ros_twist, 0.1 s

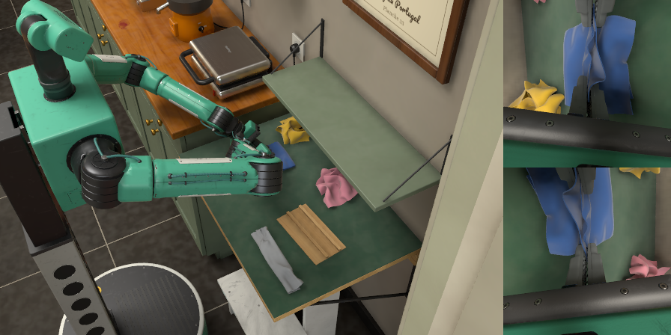R 645 -6 47, 64 14 -76, 77 -1 64, 3. L 658 77 44, 60 -38 -71, -70 19 -69, 3. Base. Camera 25 -1251 1504, 28 63 -72, 89 -45 -5

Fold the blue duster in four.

right_twist: {linear: {x: -0.041, y: 0.018, z: -0.035}, angular: {x: 0.00, y: 0.00, z: 0.00}}
right_gripper: {position: 0.003}
left_twist: {linear: {x: -0.034, y: 0.014, z: -0.035}, angular: {x: 0.00, y: 0.00, z: 0.00}}
left_gripper: {position: 0.000}
cmd_vel: {linear: {x: 0.000, y: 0.000}, angular: {z: 0.00}}
